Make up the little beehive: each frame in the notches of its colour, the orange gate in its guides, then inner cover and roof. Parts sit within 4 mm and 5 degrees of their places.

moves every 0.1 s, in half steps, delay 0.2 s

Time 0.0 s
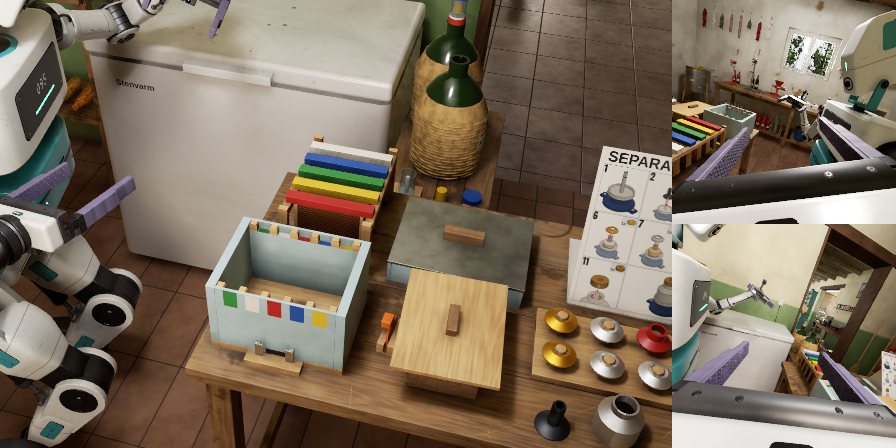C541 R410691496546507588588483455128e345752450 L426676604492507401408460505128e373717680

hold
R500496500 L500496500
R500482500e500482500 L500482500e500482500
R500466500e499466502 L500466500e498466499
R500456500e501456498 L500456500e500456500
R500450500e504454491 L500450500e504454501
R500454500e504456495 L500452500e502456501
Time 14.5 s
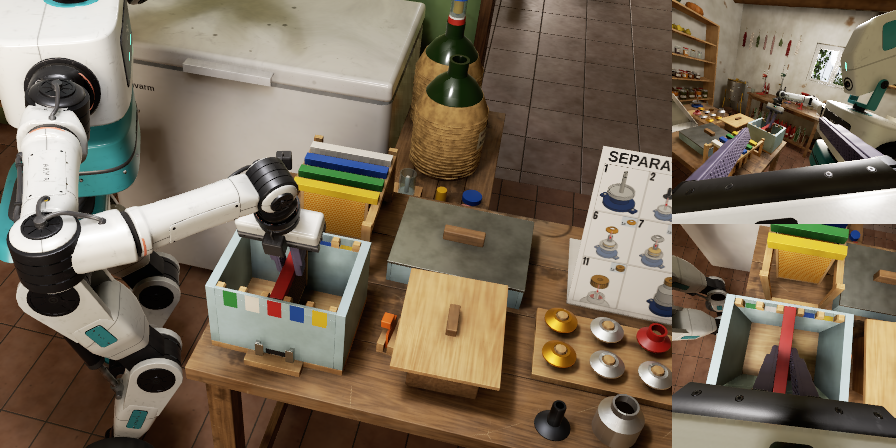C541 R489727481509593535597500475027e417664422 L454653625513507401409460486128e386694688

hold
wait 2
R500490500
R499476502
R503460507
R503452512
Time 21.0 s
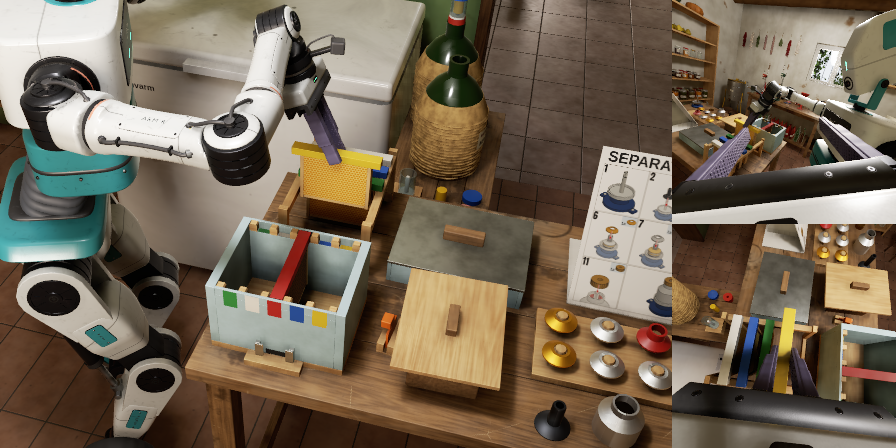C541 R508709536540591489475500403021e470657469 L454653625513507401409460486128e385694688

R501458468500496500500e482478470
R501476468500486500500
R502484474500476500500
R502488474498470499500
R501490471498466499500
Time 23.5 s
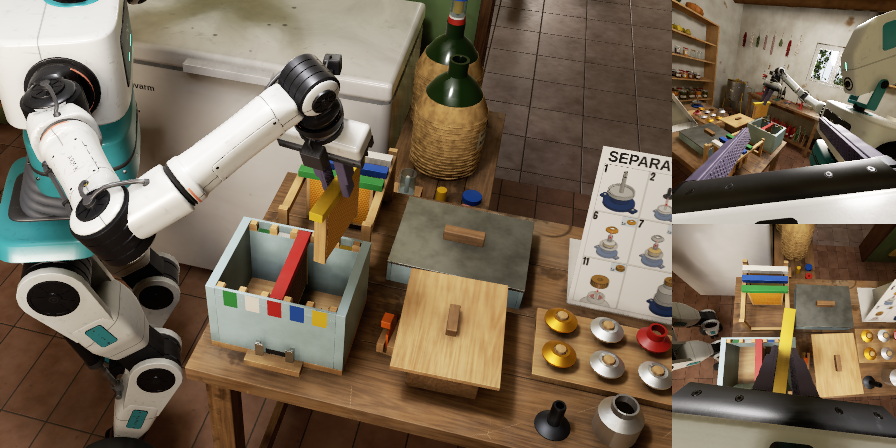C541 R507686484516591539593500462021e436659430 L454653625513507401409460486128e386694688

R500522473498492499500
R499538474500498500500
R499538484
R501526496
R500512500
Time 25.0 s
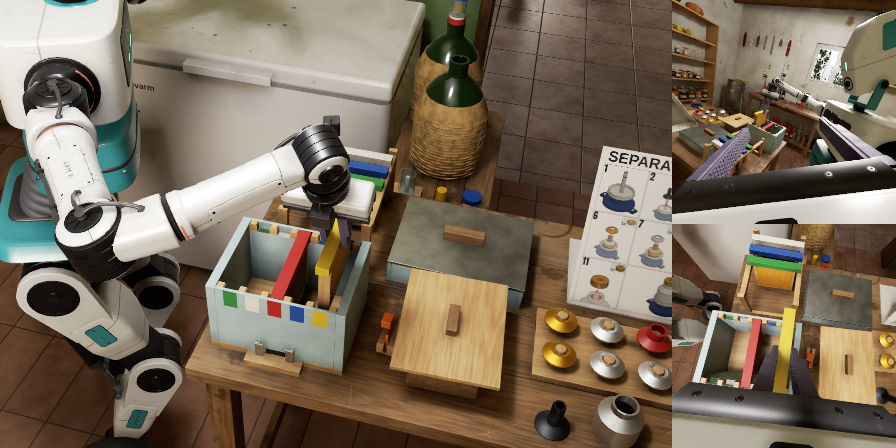C541 R507708477511591541597500474021e431664427 L454653625513507401409460486128e386694688

R498550499
R498536499
R500528500e498496499
R500522500500498500500
R500518500500498500510
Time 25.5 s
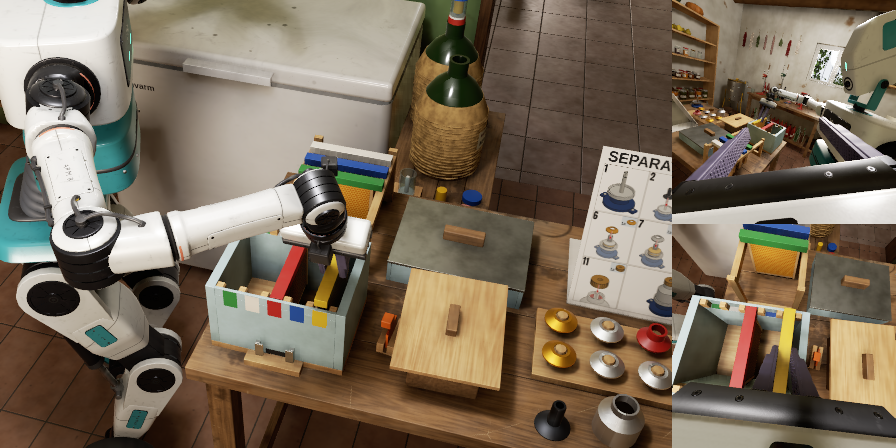C541 R507723477511591541597500474021e428666426 L454653625513507401409460486128e386694688

R500510500500500500505
R500502500
hold
hold
hold
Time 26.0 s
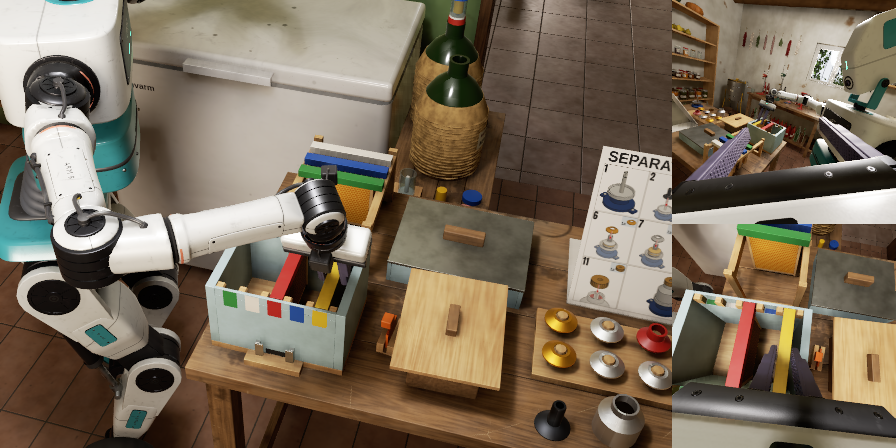C541 R507727477511591541597500475026e428666426 L454653625513507401409460486128e385694688

hold
hold
R498500499
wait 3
R500488500
R499474502
R500458510
R500448517
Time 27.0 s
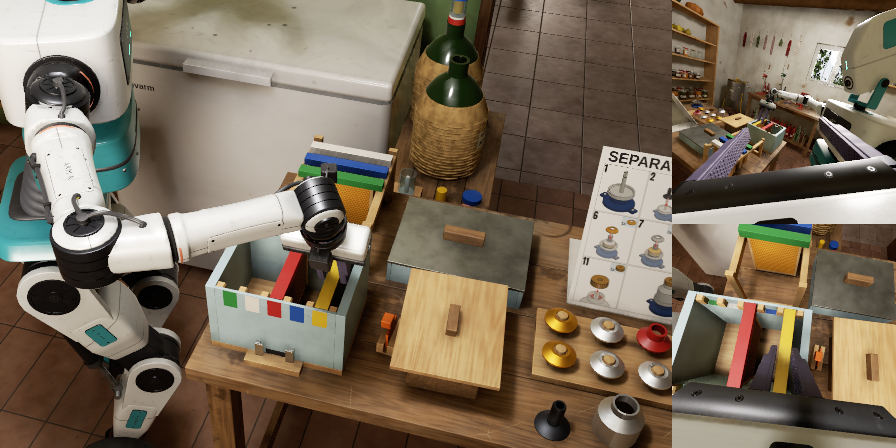C541 R507725477511591541597500475026e428666426 L454653625513507401409460486128e385694688

R501458526500506500500
R504474532500514500500
R504484535500522500500
R503488537499530502500
R505490541500536503500
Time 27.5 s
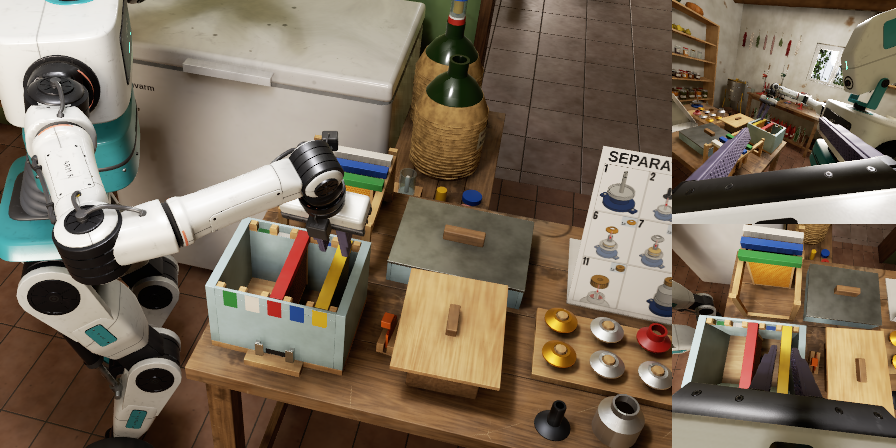C541 R507716482513591540595500469026e429665427 L454653625513507401409460486128e385694688

R504492545500538503500
R505494551500538500500
R505494555500536500503e525492513 Le502500501
R503496557499538502500
R505496558499538502500
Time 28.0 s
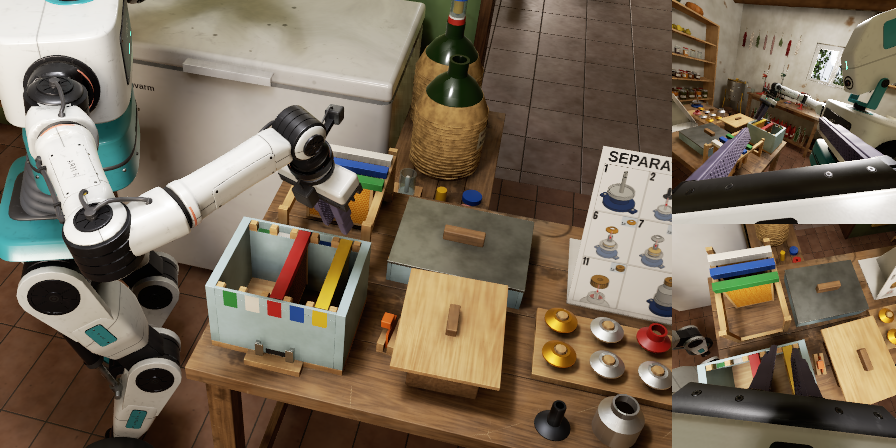C541 R508713496525591532578501437026e432665428 L454653625513507401409460486128e385694688

R503496557500538503500
R503496557500538503500
R503496557499538502500
R503496557500538500500
R502496556502538501500e553484550
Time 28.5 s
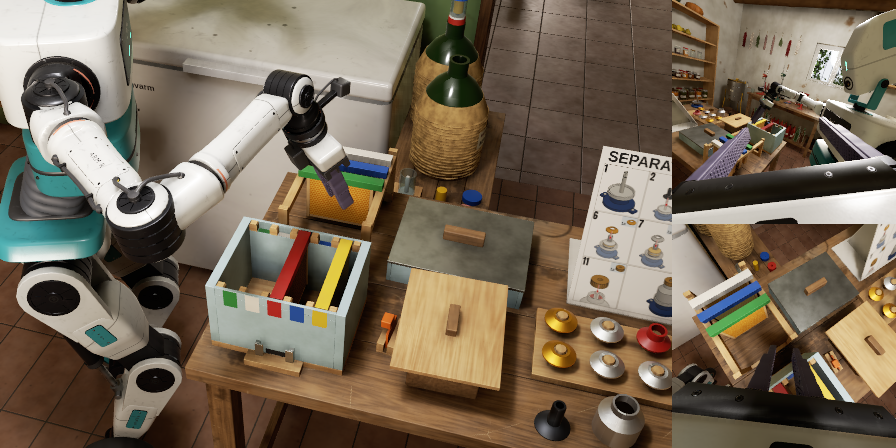C541 R509712512533592521551501414029e444663435 L454653625513507401409460486128e385694688

R502496556500536503500
R503496557499536502500
R502496556499538502500
R503498551500538500500
R500500547500538500503
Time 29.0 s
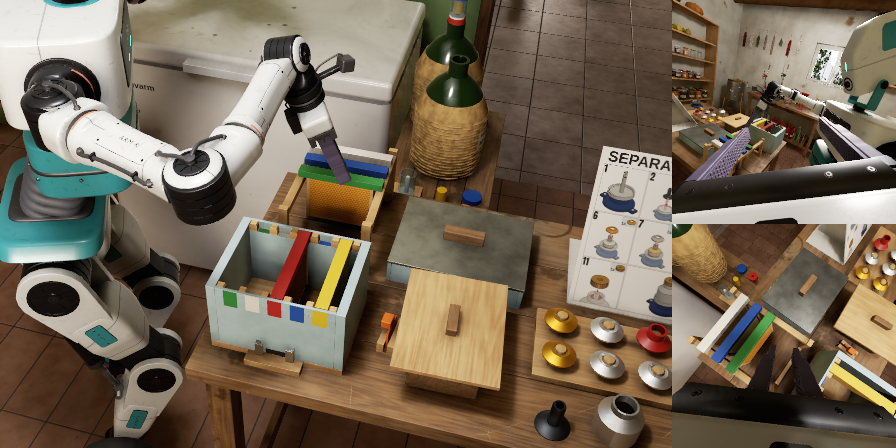C541 R510711528537593507517501402029e460660450 L454653625513507401409460486128e386694688

R501502543500538503500
R499504539500536503500
R498506533500528500500
R499510529500520500500
R500528527500512500500
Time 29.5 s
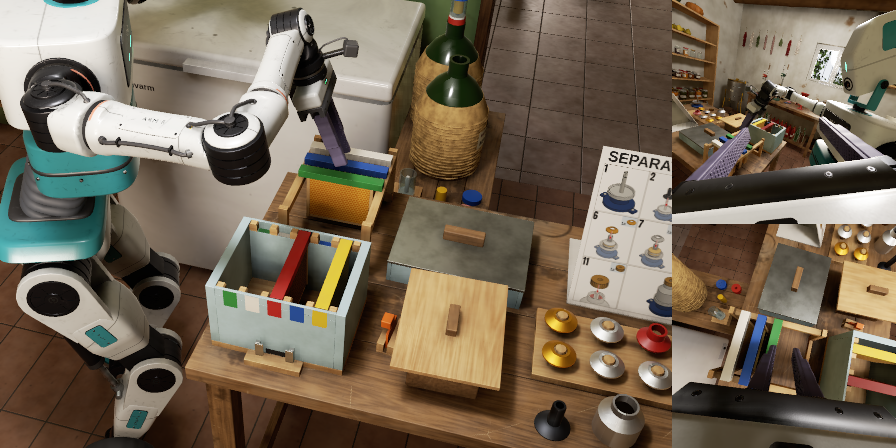C541 R510711540536593494482500402032e470657469 L454653625513507401409460486128e386694688

R502542528
R502540518
R501530506
R500516500
hold
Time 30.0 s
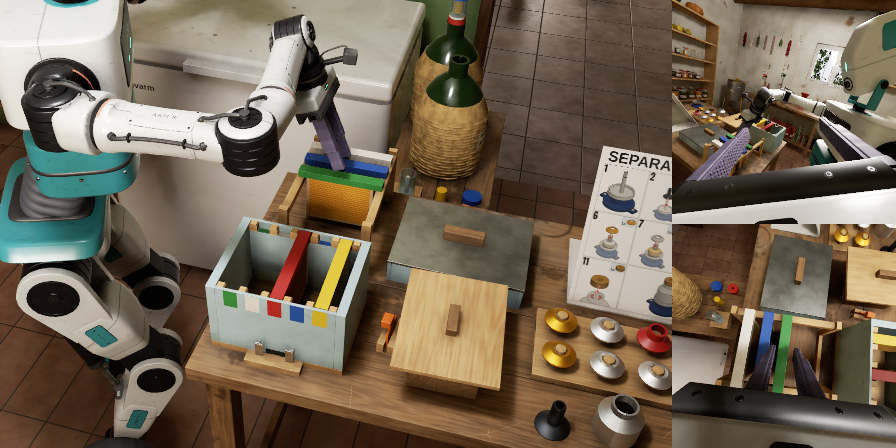C541 R510719546535593491475500403032e473660478 L454653625513507401409460486128e386694688

hold
R500506500
R500516500
R500530500499500502500
R499538502
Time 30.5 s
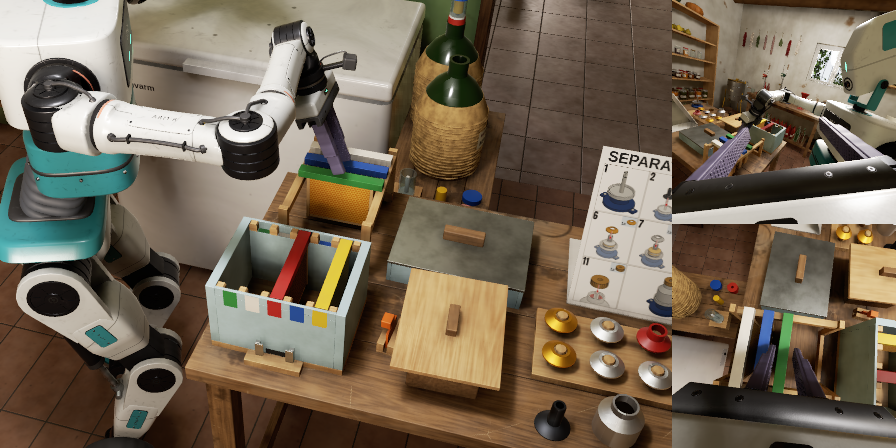C541 R510721546535593491475500403032e473662478 L454653625513507401409460486128e386694688

R500532503
R500522500
hold
R500502500
hold
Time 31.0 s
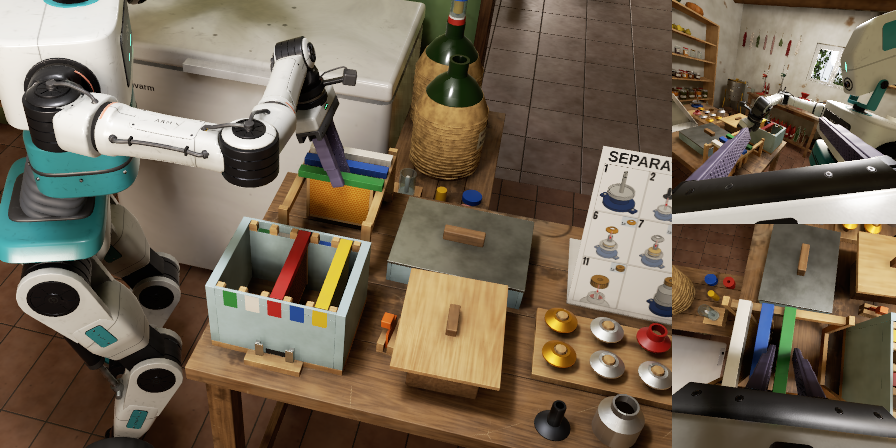C541 R510730546535593490475499403032e474666479 L454653625513507401409460486128e386694688

R500500500502500501468
hold
hold
hold
hold
hold
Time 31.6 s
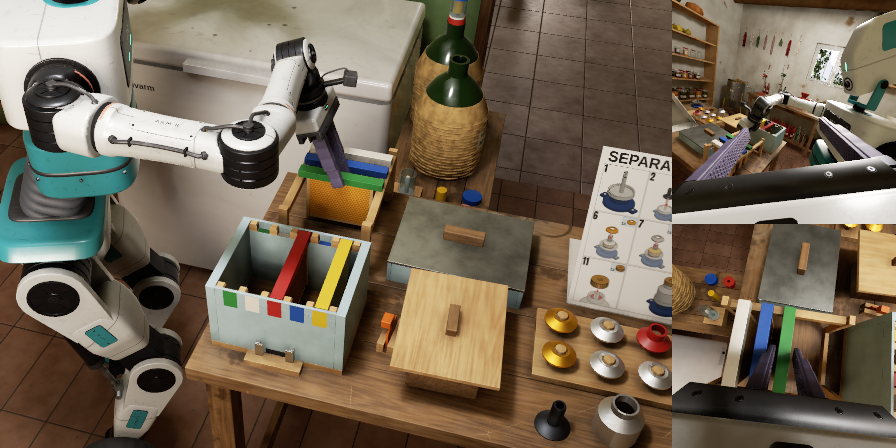C541 R510730546534594491475500403029e473666478 L454653625513507401409460486128e386694688

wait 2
R500490500
R500474500
R502448501
R500426500
R500410500
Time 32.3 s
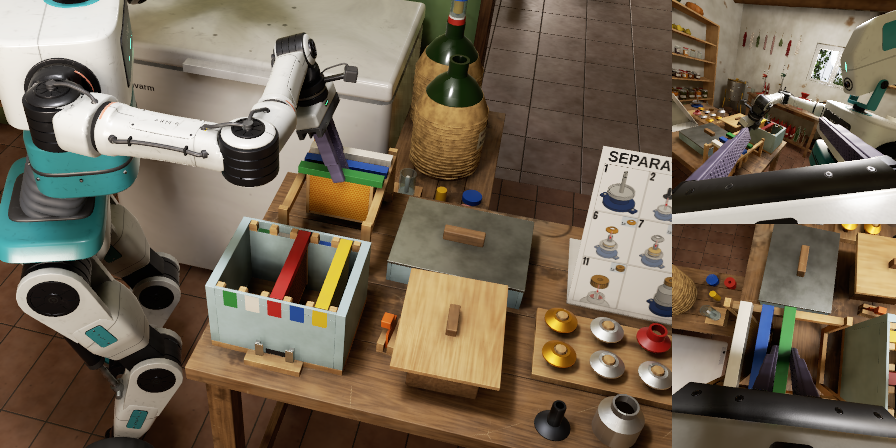C541 R510726546534594491475500403021e473665478 L454653625513507401409460486128e386694688

R500402500e497444508
R498406499
R496416495e492448501
R490438483e486452485
R484458471498496499500e483466468
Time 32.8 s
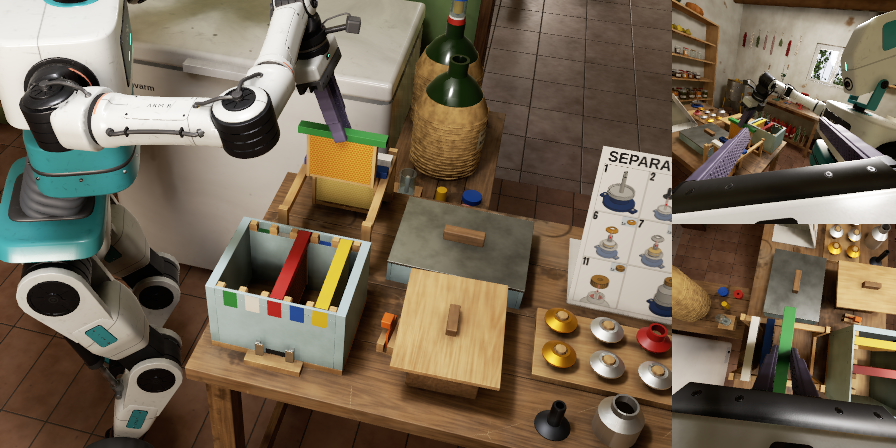C541 R510701546534594491475500403021e473653479 L454653625513507401409460486128e386694688

R482476470498484499500
R484484474500474500500
R483488473500468500500
R479488468500466500500
R475490462500466500500
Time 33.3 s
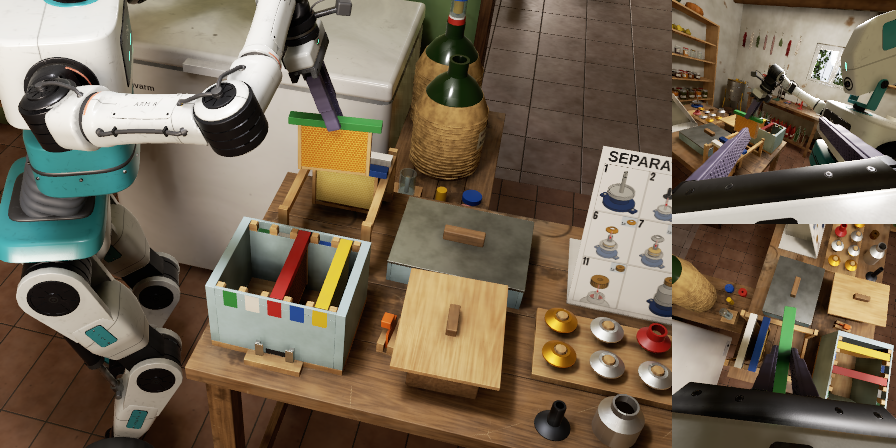C541 R506693540535593495486500401021e469646471 L454653625513507401409460486128e385694688

R472490460499466502500
R470490456499464502500
R468492455500464500500
R470492453500466500500
R470492453499466502500
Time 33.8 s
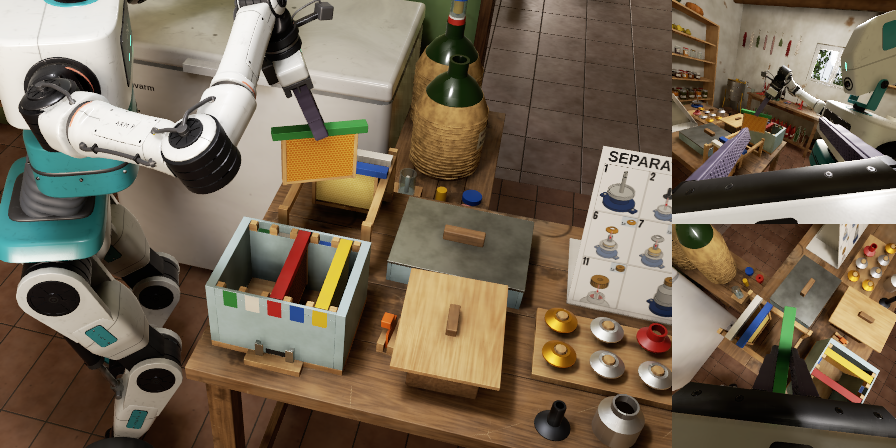C541 R498690528535593508524500403021e460649454 L454653625513507401409460486128e385694688

R468492455499464502500
R470492453500464500500
R468492452500464500500
R468492452497464500500
R467492454497466500500
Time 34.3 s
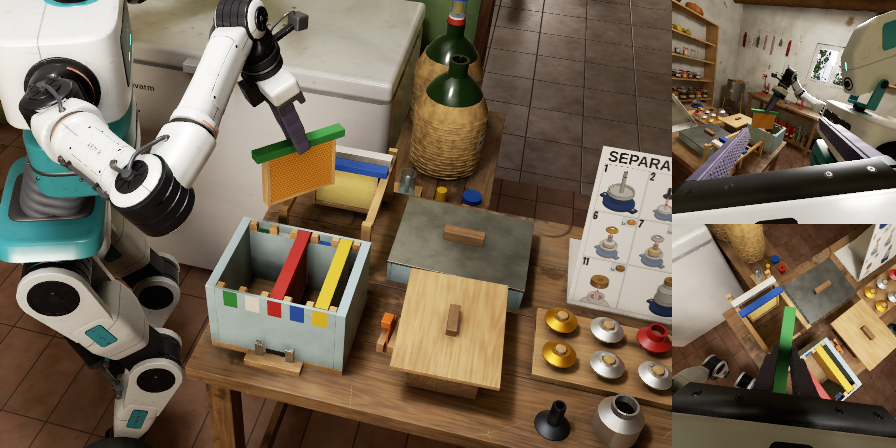C541 R491688516530593519552500415021e447654438 L454653625513507401409460486128e385694688

R467492454500466500500
R468492452500464500500
R470492453499464502500
R472494457499464502500
R472496460500464500500
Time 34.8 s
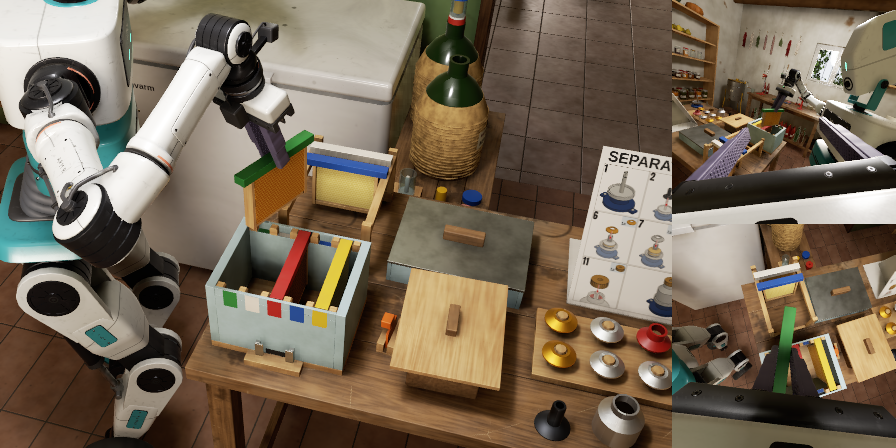C541 R481686501521594528580500440021e431658428 L454653625513507401409460486128e385694688

R474498464500466500500
R476502468500468500500
R480506473498472499500
R482510474498480499500
R483524475
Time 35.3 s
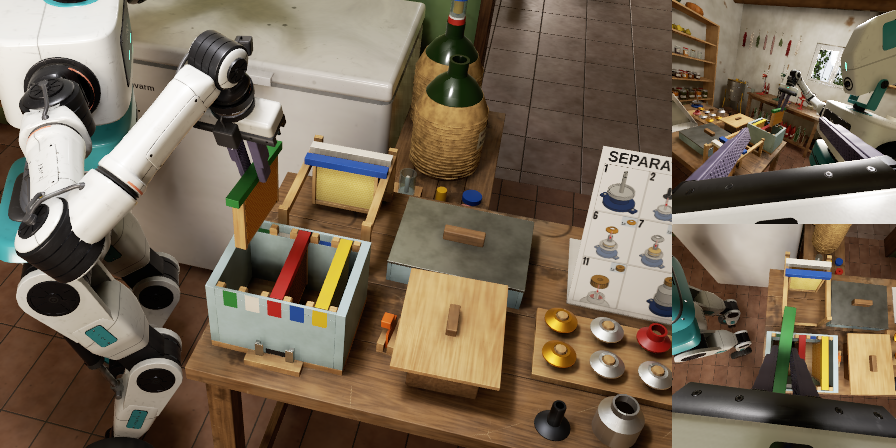C541 R474686492512593534594500466021e420661423 L454653625513507401409460486128e385694688

R486538478499498502500
R492536487
R498526496
R500512500
hold
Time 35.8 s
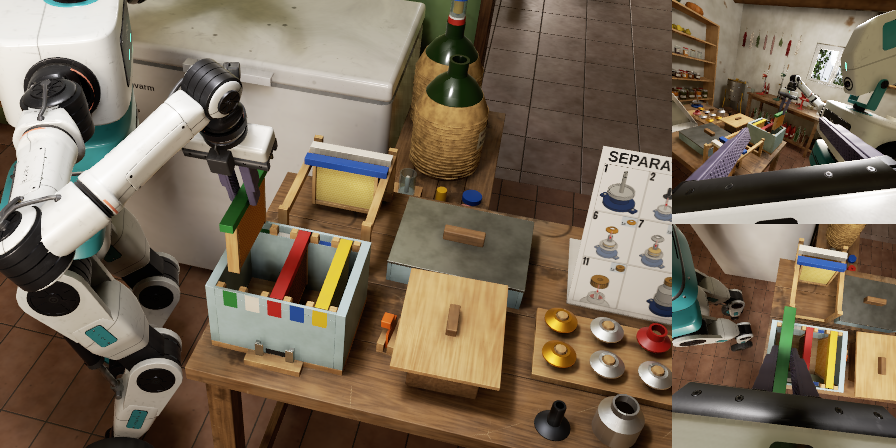C541 R470694486509594534597500475021e411663421 L454653625513507401409460486128e385694688

hold
R500510500
R500524500503500500500
R500546500
R498566499
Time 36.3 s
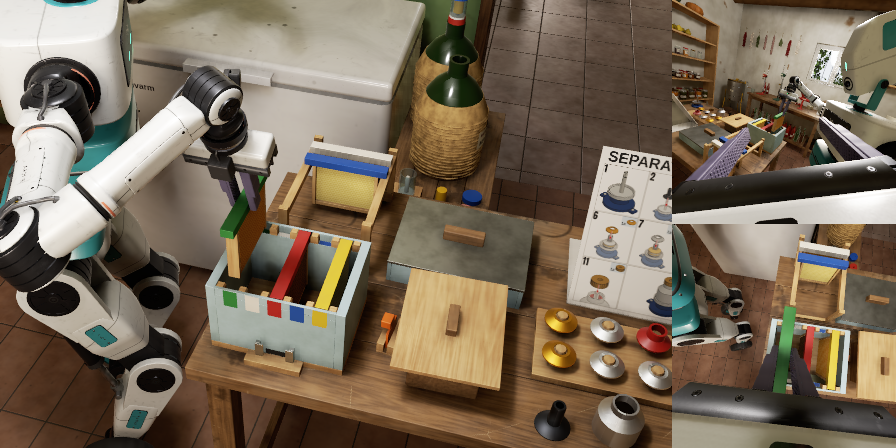C541 R470697486509594534597500475021e410663421 L454653625513507401409460486128e385694688

R497582500502500501500
R500586500
R500572500e487502498
R498552499e492506497
R498534499
